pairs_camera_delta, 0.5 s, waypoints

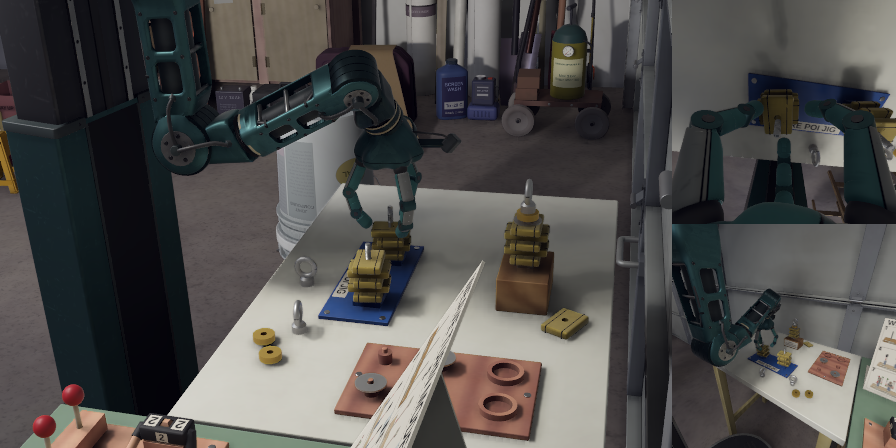R 82 -8 1374, 6 91 41, -62 36 -70, 56, tips 0 -37 153, 32 18 152, -31 18 153. Base. Camera 647, -5 -91 -42

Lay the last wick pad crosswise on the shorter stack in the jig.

position x=+72 y=+38 z=-157 rotation rx=+0.7 ry=+6.6 rz=+3.5 grip=-1 thumb thumb_x=+0 thumb_y=+0 thumb_z=+0 index index_x=+0 index_y=+1 index_z=+0 middle middle_x=+0 middle_y=+0 middle_z=+0 | base forward=+0 left=+0 turn_left=+0.0
